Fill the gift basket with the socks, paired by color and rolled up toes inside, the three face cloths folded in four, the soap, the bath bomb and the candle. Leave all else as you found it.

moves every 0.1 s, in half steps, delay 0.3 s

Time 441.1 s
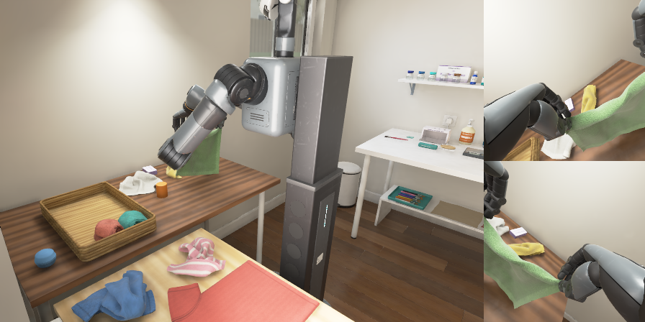C521 R472600624496600503425495566000t515542621i524557624m506559624r487553621e572596602 L435600586496600503574505433001t518459622i525441625m506442624r487447621e446586484

R518516481497500497500 L518516481497500497500
R518516481497500497500 L520516482497500497500
R518516481 L520516482
R518518481 L520518482499500497500
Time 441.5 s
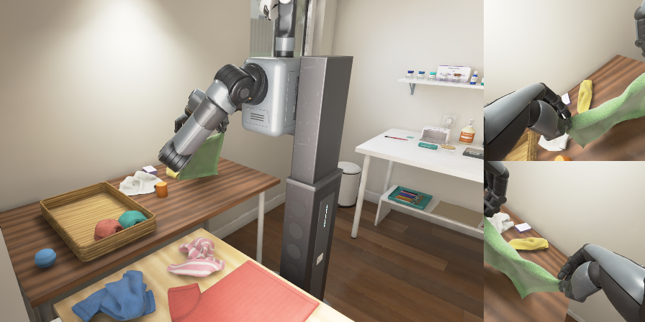C521 R476604620498600501425498566000t515542621i524557624m506559624r487553621e576597599 L439604582499600501574502433001t518459622i525441625m506442624r487447621e447587480

R520518482 L518518481
R520518482 L518520481
R518520481 L518520481
R518520481 L518518481
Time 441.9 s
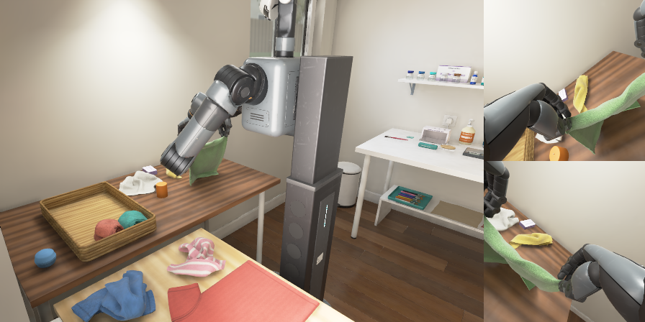C521 R480608616499600500425500566000t515542621i524557624m506559624r487553621e582597595 L444608578501600500574499433001t518459622i525441625m506442624r487447621e450589475

R520518482 L517518483
R518518481498500499500 L520520482
R518520481 L520520482
R520522482499500497500e525494491 L518522481498500499500
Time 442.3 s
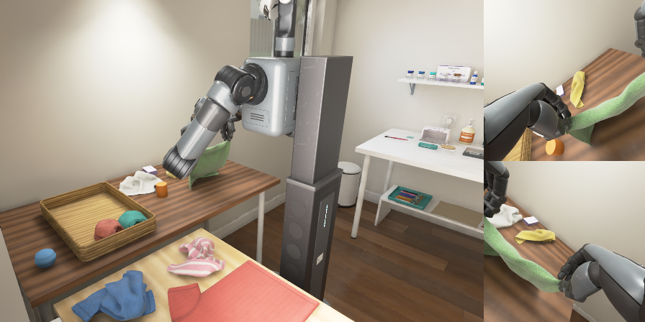C521 R485612612500600500425500566000t515542621i524557624m506559624r487553621e588597591 L448612574501600500574499433001t518459622i525441625m506442624r487447621e453590471

R521522480499500497500e525494491 L518522481
R520522482e524494488 L520524482499500497500
R519524479498500499500e525494486 L521524480499500497500
R519524479497500497500 L521524480496500499500
